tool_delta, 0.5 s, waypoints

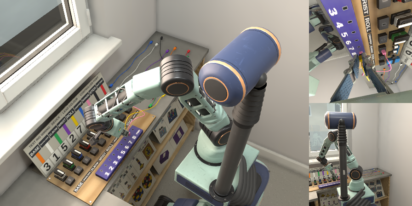R -128 1098 826, 26 87 43, -87 2 49, 11. Base. Camera 1187, 0 74 67, 100 0 0

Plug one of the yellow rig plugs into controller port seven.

R511501511499501500489 B500500500
